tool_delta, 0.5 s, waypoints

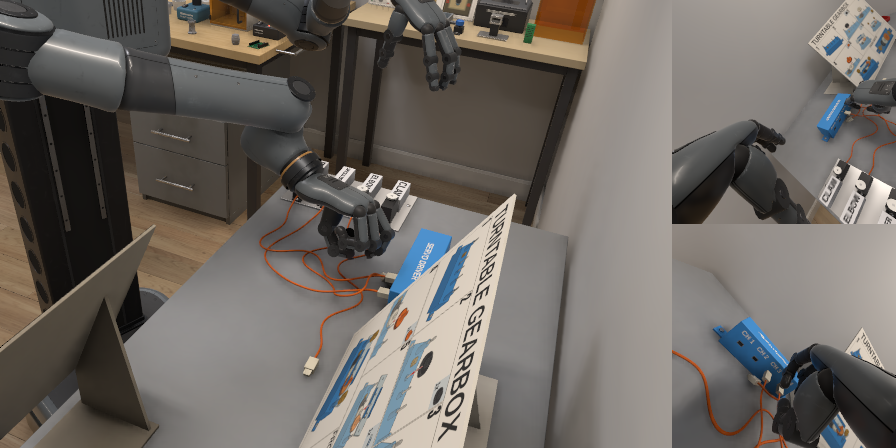R 74 512 689, 22 90 -37, 85 -36 -38, 4, tips 18 32 107, 25 61 109, 6 44 74, -13 40 67. L 148 319 961, 0 100 0, -71 0 71, 96, tips 17 13 122, 29 -106 123, 6 -107 125, -18 -107 121. Base. Camera 564, 4 55 84, 100 -8 0

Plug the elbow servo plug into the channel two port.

R499507513492515536501t500500500i500499500m500500500r500500500 L500500500 B500500500
